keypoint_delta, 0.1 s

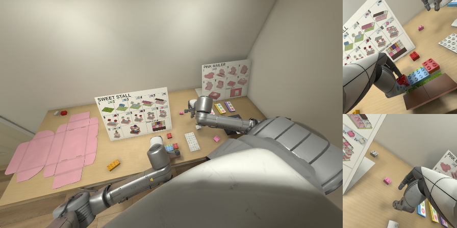R 132 632 492, 0 100 0, -13 0 99, 22, tips 14 24 134, 17 78 136, 7 47 80, -11 44 71. L -69 682 263, 0 100 0, 27 0 -96, 15, tips 15 -28 134, 17 -69 135, 7 -49 68, -11 -46 60. Base. Head -33 52. Camera 735, 0 79 61, 100 0 0

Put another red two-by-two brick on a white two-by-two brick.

R500500500499500504500500496t500499500i500500500m500500500r500500499 L497501499496500514504500486t507470490i505528488m500500500r500500500 B500500500 E501500
